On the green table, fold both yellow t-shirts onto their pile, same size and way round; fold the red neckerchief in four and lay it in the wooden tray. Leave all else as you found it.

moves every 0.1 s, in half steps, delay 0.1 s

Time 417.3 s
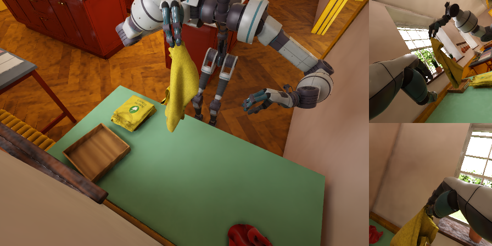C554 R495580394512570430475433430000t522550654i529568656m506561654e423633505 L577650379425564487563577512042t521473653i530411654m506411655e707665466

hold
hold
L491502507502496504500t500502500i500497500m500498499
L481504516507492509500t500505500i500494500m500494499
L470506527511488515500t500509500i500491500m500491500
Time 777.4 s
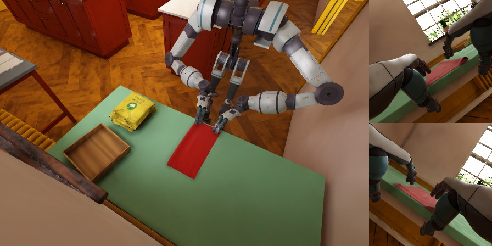C554 R532741428482574436480433428101t521497653i530619655m506619654e483726578 L562742411454574452551567554100t521502654i530382655m506382655e689657411

hold
hold
R498506498 L500504500
R498510498 L500506500
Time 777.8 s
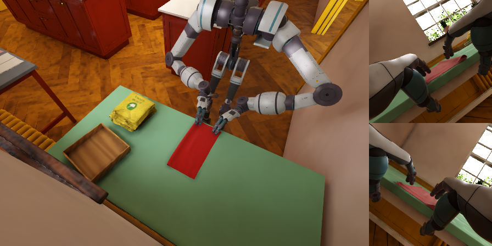C554 R532741428482574436480433428101t521497653i530619655m506619654e483726578 L562743411454574452551567554100t521502654i530382655m506382655e689658411

R500514500 L500508500
R500512500 L500508500
R500512500 L500508500
R500512500 L500508500
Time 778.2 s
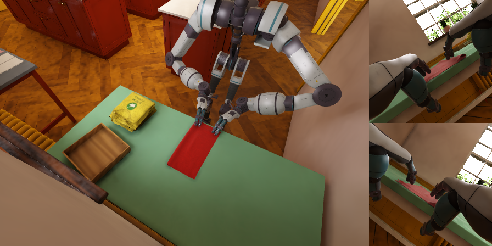C554 R532744427482574436480433428101t521497653i530619655m506619654e484726579 L562744411454574452551567554100t521502654i530382655m506382655e689658411

hold
R500504500
hold
hold
hold
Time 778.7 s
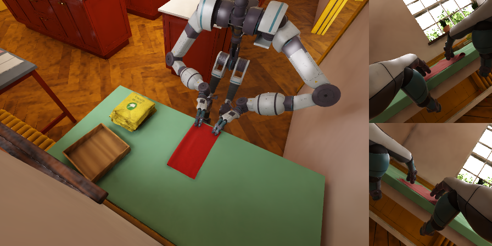C554 R532745427482574436480433428101t521497653i530619655m506619654e485726579 L562745411454574452551567554100t521502654i530382655m506382655e688659411

L500502500
R500502500
L500502500
R500502500 L500502500
R500502500 L500504500
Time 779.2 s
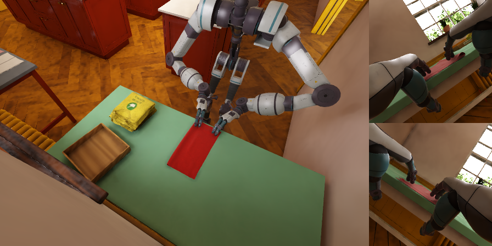C554 R532745427482574436480433428101t521497653i530619655m506619654e485726579 L562745410454574452551567554100t521502654i530382655m506382655e688659411

hold
R500502500 L500502500
R500502500 L500502500
R502504502 L500504502
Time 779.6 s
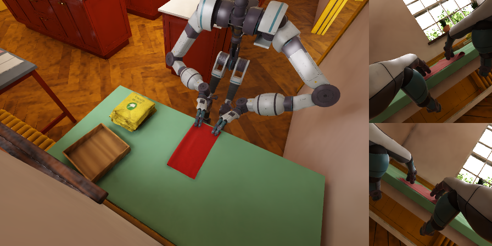C554 R532746427482574436480433428101t521497653i530619655m506619654e485726579 L562746411454574452551567554100t521502654i530382655m506382655e688659411

R503504506 L502504504
R505502508 L505502508
R505502510 L507502509
R505502510 L505504510
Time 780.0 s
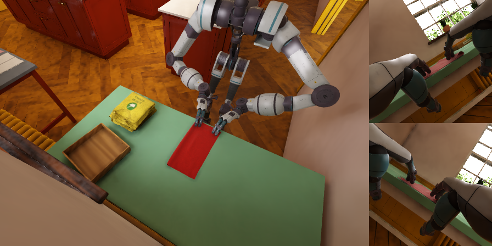C554 R533746429482574436480433428101t521497653i530619655m506619654e486726581 L563746412454574452551567554100t521502654i530382655m506382655e689660412

R505502510 L505504508
R505502508 L505504508
R505502508 L505504510
R505504508 L505504510
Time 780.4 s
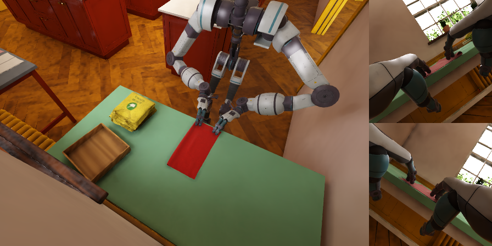C554 R534747430482574436480433428101t521497653i530619655m506619654e486726582 L564747413454574452551567554101t521502654i530381655m506381655e689661412

R505502508 L505504510
R505502508
L502502504
hold
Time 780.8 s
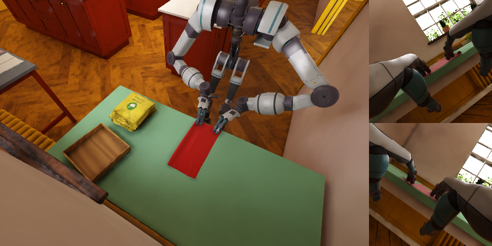C554 R535747432482574436480433428101t521497653i530619655m506619654e487727584 L564747415454574451551567554102t521502654i530380655m506380654e689661413

Li500502500m501502500
Lm501503500
hold
Lm500503500
Li500502500
Lm500503500
hold
Li500502501m500503500
hold
hold
hold
hold
hold
Lm499503501
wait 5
Li499502500
hold
hold
Li500501500m500502500
hold
hold
Lm501502500
Li501501500
hold
hold
